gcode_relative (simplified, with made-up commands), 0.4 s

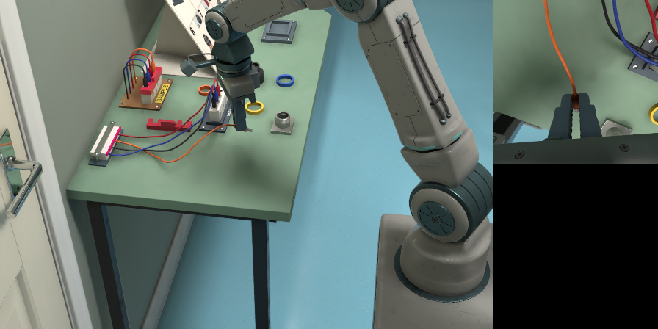R 462 -254 81, -6 4 -100, 44 -89 -7, 8. Base. Camera 200 1034 1066, 15 -75 -64, -99 -17 -3

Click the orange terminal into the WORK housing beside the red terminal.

G91 G1 X15.1 Y-40.0 Z22.3 A7.8 B-14.2 C1.5 S0.0
